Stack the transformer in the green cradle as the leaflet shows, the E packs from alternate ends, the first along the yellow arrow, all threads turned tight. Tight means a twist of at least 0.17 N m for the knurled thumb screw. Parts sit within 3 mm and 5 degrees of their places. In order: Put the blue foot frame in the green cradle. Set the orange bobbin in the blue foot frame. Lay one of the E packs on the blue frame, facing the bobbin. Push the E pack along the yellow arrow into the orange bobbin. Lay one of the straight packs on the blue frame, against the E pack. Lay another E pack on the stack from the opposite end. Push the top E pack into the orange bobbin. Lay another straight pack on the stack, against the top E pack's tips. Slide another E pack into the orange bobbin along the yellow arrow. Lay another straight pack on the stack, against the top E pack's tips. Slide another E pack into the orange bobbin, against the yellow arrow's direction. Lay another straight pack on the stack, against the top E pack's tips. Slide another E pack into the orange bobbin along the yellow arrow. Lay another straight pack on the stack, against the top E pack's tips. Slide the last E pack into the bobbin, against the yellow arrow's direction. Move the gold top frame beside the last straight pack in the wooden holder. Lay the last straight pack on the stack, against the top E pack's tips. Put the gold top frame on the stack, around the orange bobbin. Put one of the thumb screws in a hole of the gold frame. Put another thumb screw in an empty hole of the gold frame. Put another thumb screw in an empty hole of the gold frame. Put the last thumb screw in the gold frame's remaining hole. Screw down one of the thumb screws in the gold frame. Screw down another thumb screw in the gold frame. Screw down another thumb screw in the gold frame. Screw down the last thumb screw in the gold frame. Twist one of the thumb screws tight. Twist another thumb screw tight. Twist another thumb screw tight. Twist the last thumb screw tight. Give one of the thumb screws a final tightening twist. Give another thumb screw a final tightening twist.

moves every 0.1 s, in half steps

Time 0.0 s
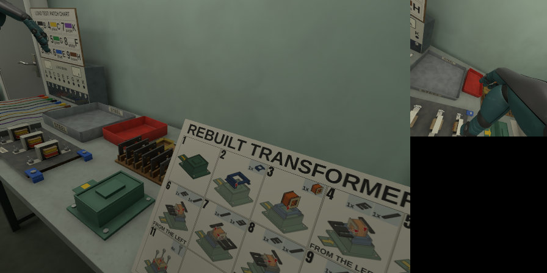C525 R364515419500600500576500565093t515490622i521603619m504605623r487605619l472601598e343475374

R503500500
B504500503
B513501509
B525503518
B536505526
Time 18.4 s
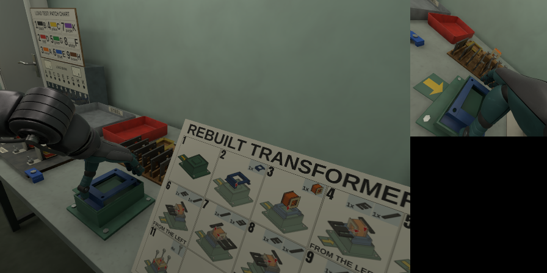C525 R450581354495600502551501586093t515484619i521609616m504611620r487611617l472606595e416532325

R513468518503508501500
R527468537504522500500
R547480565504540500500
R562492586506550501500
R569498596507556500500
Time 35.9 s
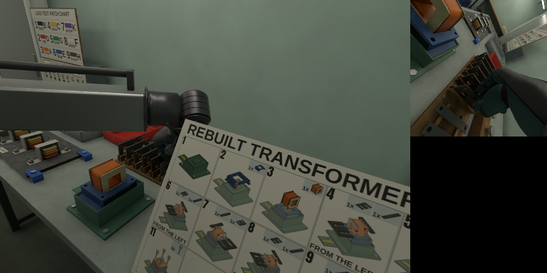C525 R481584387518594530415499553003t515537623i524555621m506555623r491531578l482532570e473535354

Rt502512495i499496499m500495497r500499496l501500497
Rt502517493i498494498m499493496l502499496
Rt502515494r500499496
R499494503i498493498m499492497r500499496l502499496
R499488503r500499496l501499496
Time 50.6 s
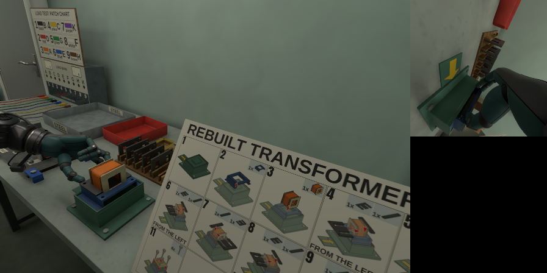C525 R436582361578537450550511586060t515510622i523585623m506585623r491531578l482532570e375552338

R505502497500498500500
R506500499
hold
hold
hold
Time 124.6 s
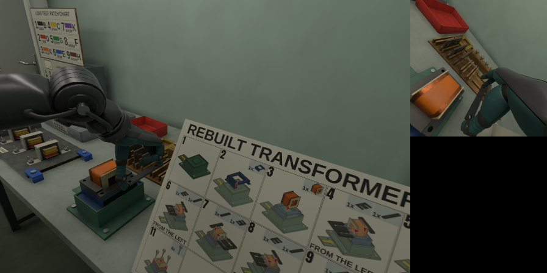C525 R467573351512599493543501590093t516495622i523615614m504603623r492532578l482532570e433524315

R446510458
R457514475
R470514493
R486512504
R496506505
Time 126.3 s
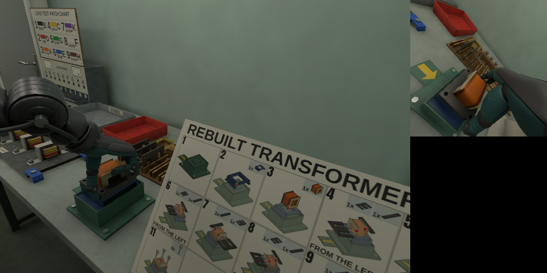C525 R454578349510599493544502590093t516495622i523615614m504603623r492532578l482532570e420528311

R498502501
hold
hold
hold
Rt500499500i500501499m500498500
Rt501500500i500499500m500501500
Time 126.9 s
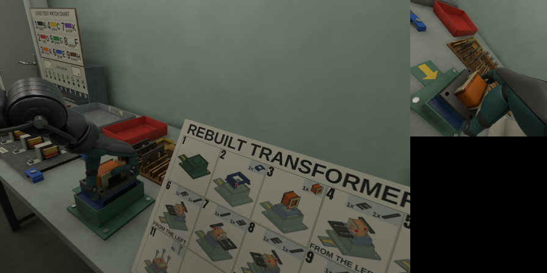C525 R454578349510599493543502590093t515495622i523615614m503603622r492532578l482532570e420528311

Rt500499500i500499500
R503498501i500500501m500501500
R503494501t500499500m500501500
R503490501t500498500m500502500
R502482499
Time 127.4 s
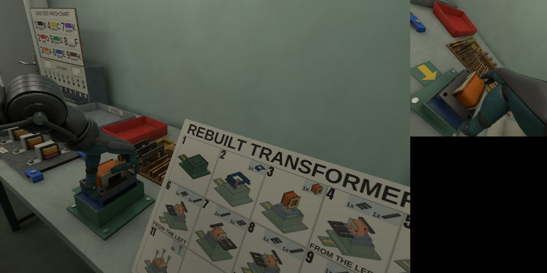C525 R454576349510599493543502590093t515493622i523615614m503605622r492532578l482532570e420527311

R503476498t500497500i500496502m501501500
R504480500t500497500i501493503m502500500
R503486501i501492504
Ri501493503
Rm501500500
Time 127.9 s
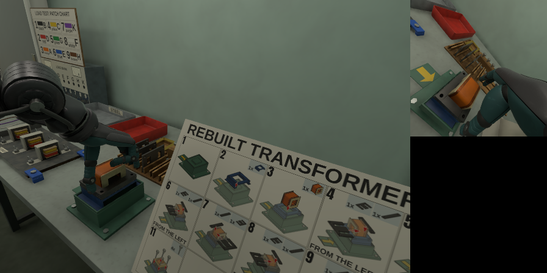C525 R455572348510599493543502590093t515490622i524606618m505606622r492532578l482532570e421523310

Ri500497501
hold
R503498501503502501500t500502500i500497501m501497500
R509486506507510503500t500505500i500495502m500493501
R514474515513522506500t500509500i500492503m500490501
R519462531525540510500t500510500i500491503m500489500
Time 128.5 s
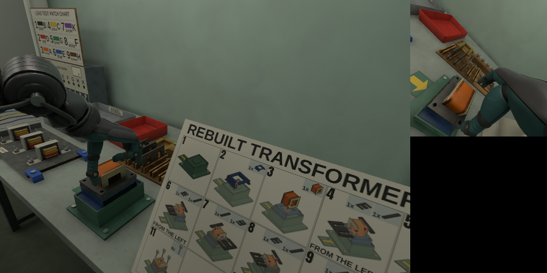C525 R457568351506600500555497584087t515496622i524598621m506598623r492532578l482532570e421522310

R519456547534558514500t500511500i500491502m500489500
R505474562539568514500t500511500i500491502m500489500
R486498577538572512500t500511500i500490501m500489500
R475512586538574512500t500509500i500490501m500489500
R468518590537576510500t500507500i500489500m500489500
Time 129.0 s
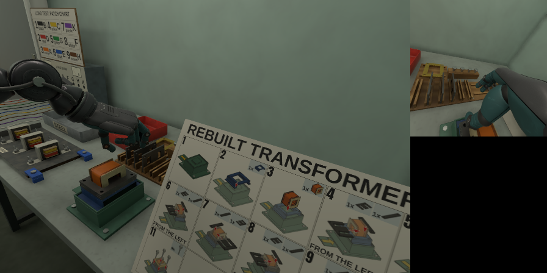C525 R454565372504594533595486527056t515511622i524583623m506581623r492532578l482532570e411523323

R467526591537578510500t500506500i500490500m500489500
R467532591535576511500t500505500i500492500m500489500
R466542589534574510500t500506500i500491500m500489500
R466548582530572507500t500507500i500491500m500494500
R475540562522554505500t499508500i500492500m500494500
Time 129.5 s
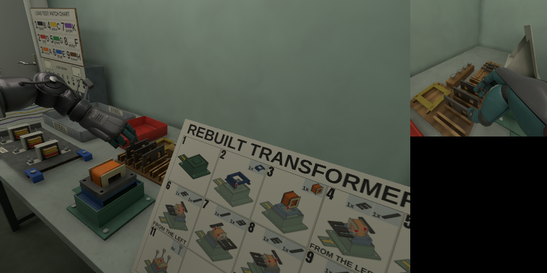C525 R445575396527583550590496457032t516520622i524569623m506567623r492532578l482532570e395535355

R486526539513534506500t499508500i500493500
R494512518507516503500t500509500i500495500
Rt500505500
Rt500506500
Rt500504499i499497500m500498499r500499499
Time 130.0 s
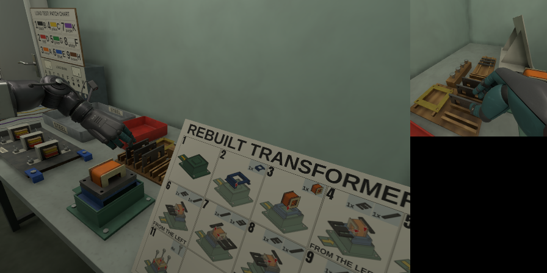C525 R444577399531581550585500447018t515530622i524563623m506563623r492532578l482532570e392538363

Ri499500500m500499500r500499500
Ri500501500
R503504501501500502500i500501500m500501500
R503510501
R502520499
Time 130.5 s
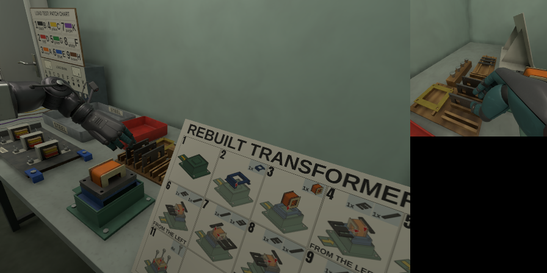C525 R444579399531581550585501447015t515533621i523563623m506563623r492531578l482532571e393538363

R500532500498500501500
R500532500
R501520502
R503512501
hold
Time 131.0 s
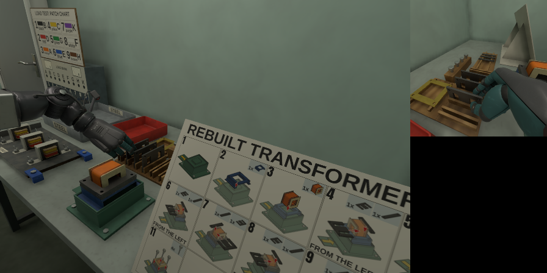C525 R444585399530581550585500447015t515533621i523563623m506563623r492531578l482532571e393544364

hold
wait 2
Rt500501500m500499500
R500500500t500504500i500497499m500495500
hold
Rm500495500
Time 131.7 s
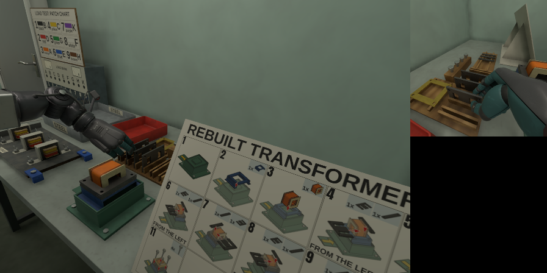C525 R444585399530581550585500447010t515535622i523560622m506560623r492531578l482532571e393544364

Rt500503500i501500500m500495500
Rt500503501m500495500
Ri500506501m500499500
Rm500501500
Rt501509496i499499500m500495497r500500498l501500499
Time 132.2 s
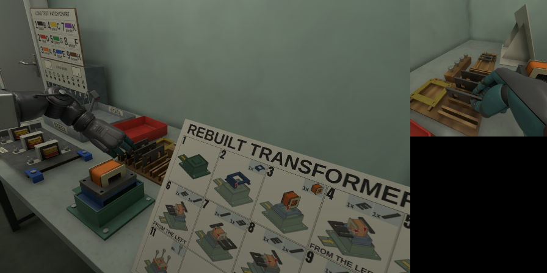C525 R444585399530581550585500447007t515538623i524564623m506557623r492531578l482532571e393544364

Rt502518491i499491498m499489495r500499496l501499496
Rt503524487i498487497m499485493l502499496
R503496501t503521489m499484492r500499496l502499496
R503488501i499493498m499483492r500499496l502499496
R502472499r500499496l501499496
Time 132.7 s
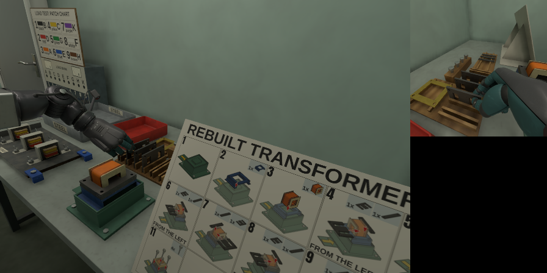C525 R444584400530581550585500447000t516542621i522557621m508556623r492530574l483531565e393543364

R501454497501500502500r500499496l501499496
R506434491505500504500m503483491r500499496l501499496
R512422481511500510500r500499496
R524426459520500521500t503521489r500499496l500500498
R537438435528500530500t500520489i499490497m500489494r500499496
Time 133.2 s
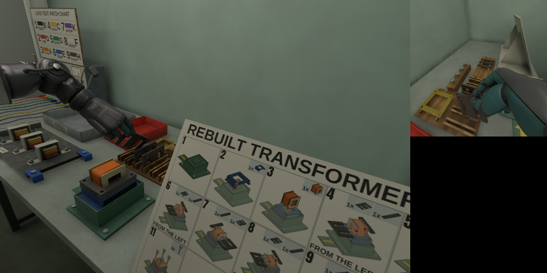C525 R447567395523579556585512448000t520545620i523558622m506550621r492528569l484530560e397527356

R548456417535498537500t497518491i498489497r500500496l500501499
R551468408539498541500t498513492i499492497m500496498l500501499
R552472405541498543500t499513493i498490497r500500497l500501499
R549478404542498545500t499514492m500500501r499500497l500501499
R542492404542498545500
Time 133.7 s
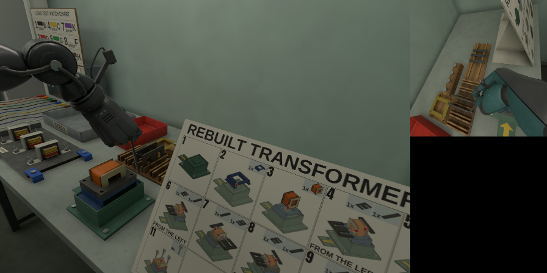C525 R459556371494557582571560463000t518552617i523560622m505540615r492528565l483531557e421516322

R532512403543498547500
R520530403545498547500t497489505i501502500m501511507r499503513l499501514
R511542404545496547500t497492505i501499500
R509546408543496547500
R507550416539498544500
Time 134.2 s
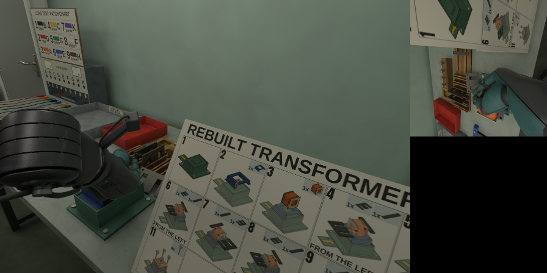C525 R464562344477511597536593498000t518548620i524560622m506547620r491531578l482532569e438532286

R501556436532498537500i500498499
R497556460525498525500i500495499
R496542479514498515500i500497499
Ri499500500
R501504502i499499499
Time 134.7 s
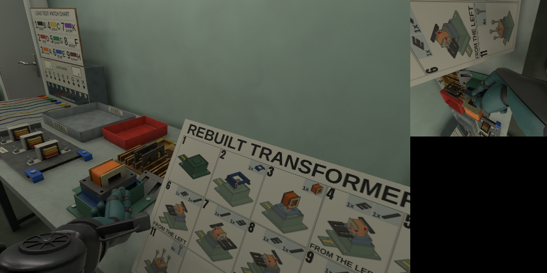C525 R463573333476486596515597518000t517547620i524559622m506547621r491531578l482532570e443549273

Ri500495499
R499498503501498494500t498490501i500498499m501510502
R499494506502494485500t498487502i500502501m501513502
R500486512502486466500t497485501i500507501m501515502
R500476519503478444500t499487501i500510501m500513501
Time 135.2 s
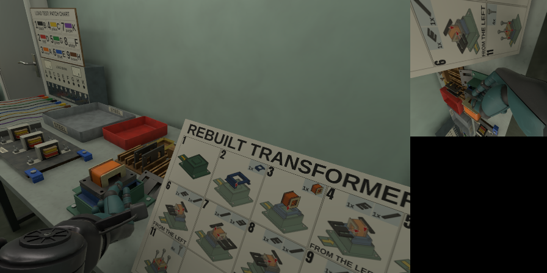C525 R463571334469489594528594520008t516536622i524560622m507559623r491531578l482532570e443548274

R499472522505472431500t499488500i500511501m500512500
R497468523505470424500t500488500i500511500m500512500
R497466525506470421500t500488500i500512500m500512500
R497466525509470422500t500488500i500512499m500512500
R496466524509470422500t500487500i500512500m500512500
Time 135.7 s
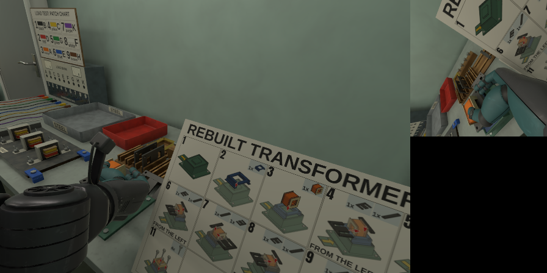C525 R461563340444517581575553540043t515519622i524577623m507577623r491531578l482532570e443541279

R494466525507470423500t500487500i500511500m500511500
R492464526507468423500t500488500i500511499m500511500
R491466524506468421500t500488500i500511498m500511500
R494470525504468422500t500489500i500511498m500512500
R495478526503466425500t500488500i500511497m500512500
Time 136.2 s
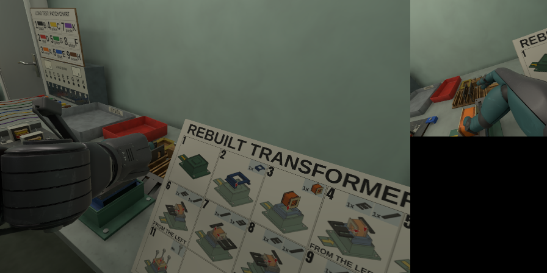C525 R459555346449555566575490566079t515500622i524595622m507595623r491531578l482532570e442533285

R500492531499464426500t500490500i500509498m500510500
R504504533495460426500
R506512536491458428500
R506514536491460428500
R506518536490458431500
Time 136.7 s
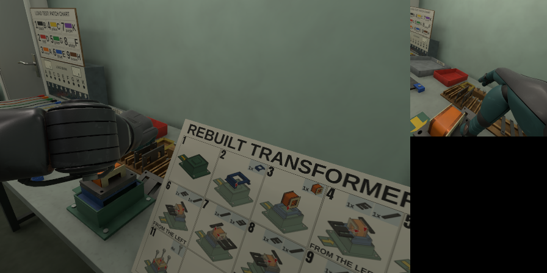C525 R461557354478585548524457587093t515490622i524603619m507604623r491531578l482532570e446528295

R506524536486452436500
R508532540479446443500
R510542543471440452500
R508550544466438460500
R508552544463436462500
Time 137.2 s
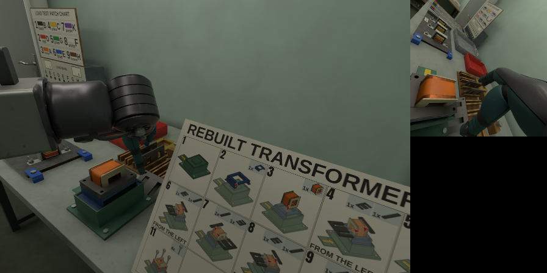C525 R464568365507597524456481588093t515490622i524603619m507604623r491531578l482532570e454525317

R509554541463436466500
R510554539467438473500
R511556529477446489500
R513558513486456511500
R514550503492468521500
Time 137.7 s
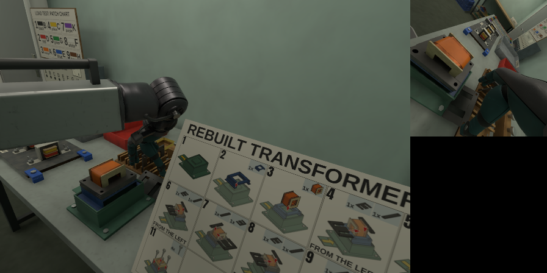C525 R467583372514599506415509552093t515490622i524603619m507604623r491531578l482532570e465531342

R512536500496480521500
R506520499499490514500
hold
hold
hold
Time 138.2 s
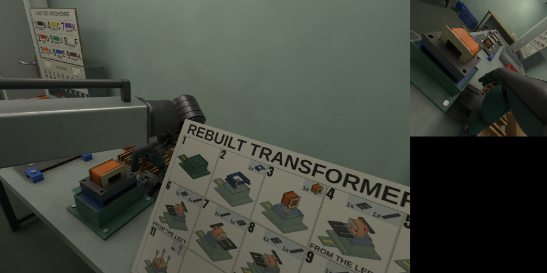C525 R468589372503600506410501543093t515490622i524603619m507604623r491531578l482532570e473538345

hold
R499506498
R500514496
R500524496
R499528498
R500522500
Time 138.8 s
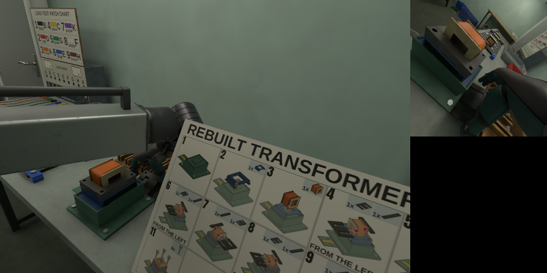C525 R468593371503600506410500543093t515490622i524603619m507604623r491531578l482532570e472542345

R500514500
hold
hold
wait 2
Rt501504500i498505498m497496500
Rt501505500i499504498
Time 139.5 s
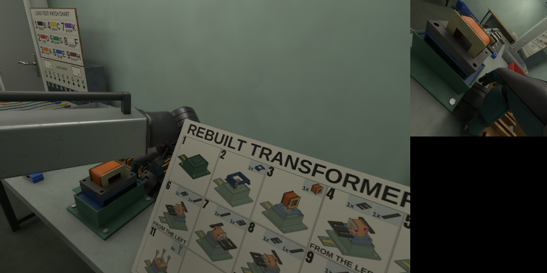C525 R468595371503600506410501543093t515491622i524604619m506604623r491531578l482532570e472543344

Rt501505500
Rt501506500i500504498m499497500
Rt501507500i500508496m500496500
Rt501507499i500509496
Rt500506499i501509495m500494500
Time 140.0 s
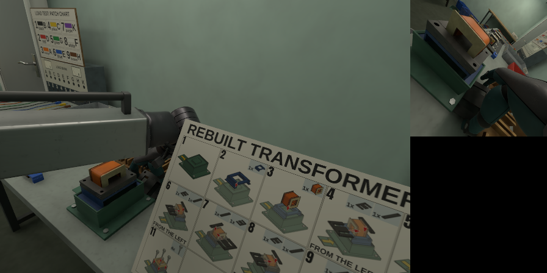C525 R468595371503600506410501543093t516497622i523614614m504603623r491531578l482532570e472543344

Ri501508495m500491501
Rt499503500i501505497
Rt498500501i500503498
hold
hold
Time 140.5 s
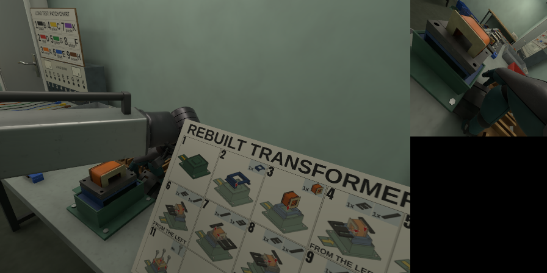C525 R468595371503600506410500543093t516496622i524621610m504603623r491531578l482532570e472543345

Rt499501500i500503498
R500500500502500499500t499503500m500492501
R500498500t499504500i500503498
R500494500503500498500t499506500i500503498m500491501
R500488500502500496500t499507500i500503498
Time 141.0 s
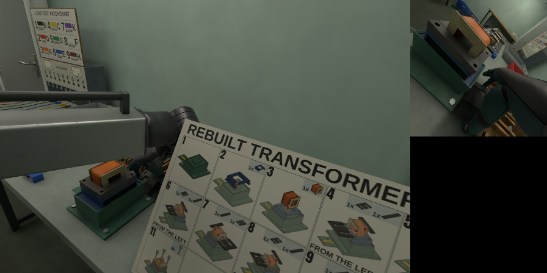C525 R468595371504600508410501543093t516495622i524625608m504601623r491531578l482532570e472543344

R500478500500500493500t499507499i500503497
R498466501496500490500
R498454501495502489500
R500444500498508489500
R501438497504516491500
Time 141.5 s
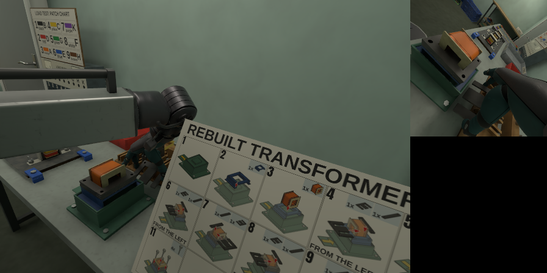C525 R468585371513599505411510545093t516497621i524628605m503603623r491531578l482532570e467532344

R500434493514530496500
R502434487523544503500
R504444479523550507500
R503458475520550514500
R503470470518552517500
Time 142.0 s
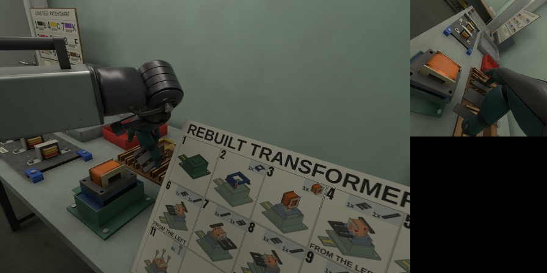C525 R468569367514598516436496577093t517497621i524628605m503603623r491531578l482532570e460522326

R503478467516554518500
R502482466514554519500
R501484464513552520500
R497490464505552523500
R496496463497552525500
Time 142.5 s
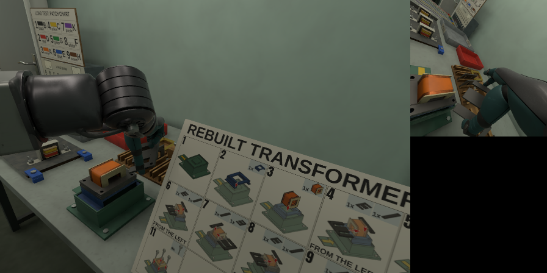C525 R468564357504597522486479597093t516497621i524628605m503603623r491531578l482532570e451522308

R493502462493550528500
R492506460489548528500
R491510463488544526500
R488516470489538523500
R485528479490528518500
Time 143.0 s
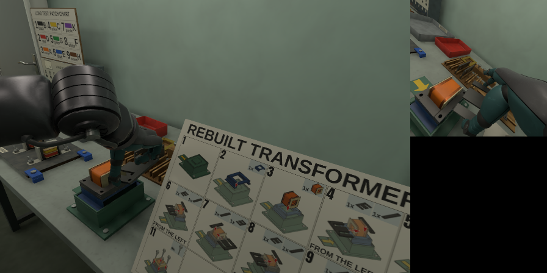C525 R465566347487598515533490594093t516497621i524628605m503603623r491531578l482532570e443522301

R484534486491520512500
R488528491494512506500
R492518495497506502500
R494508499
hold
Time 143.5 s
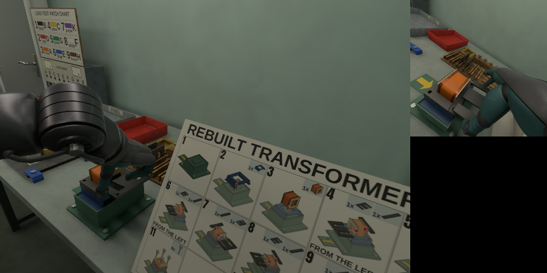C525 R462573344483598512544497590093t516497621i524628605m503603623r491531578l482532570e439527300

hold
hold
R501504502501498502500
R498508501503498505500
R495508503504498507500
R491506505506498506500
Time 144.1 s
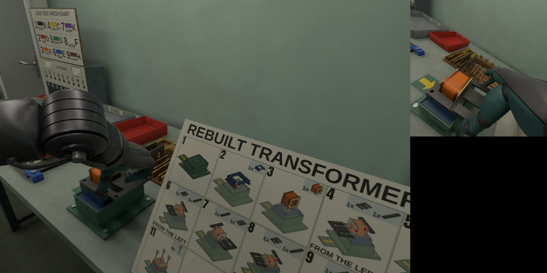C525 R461574344479597514543496590093t516497621i524628605m503603623r491531578l482532570e440528299

R491504508
R489502509501500502500
R486502511501500502500
R483500510
R483500510
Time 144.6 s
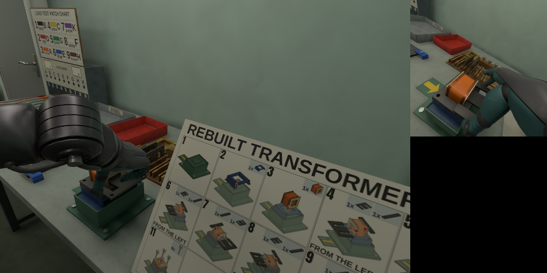C525 R457575347477596516542495590093t516497621i524628605m503603623r491531578l482532570e437530300

R482500513
R481500514
R481498514
R484498512501500502500
R487500510
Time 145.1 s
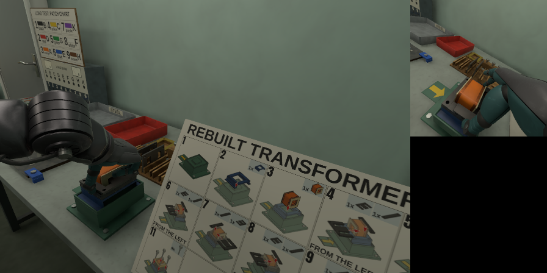C525 R452575350477596516542495590093t516497621i524628605m503603623r491531578l482532570e433530303

R491502508501500502500
R496500505501500502500
R498500501
hold
hold
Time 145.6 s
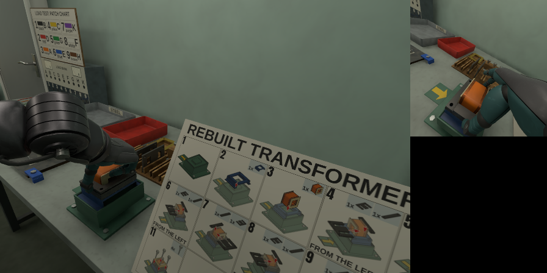C525 R450576351476596516542495590093t516497621i524628605m503603623r491531578l482532570e432530303

R501498502
hold
hold
R501500502501500502500
R501500502502498503500
R501502502503498505500
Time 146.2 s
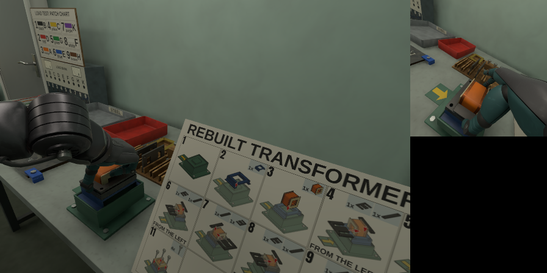C525 R450575351474595517542495591093t516497621i524628605m503603623r491531578l482532570e433530303

R501502502504500507500
R501502502503500505500
R501502502504500502500
hold
hold
Rt497494500m500507498
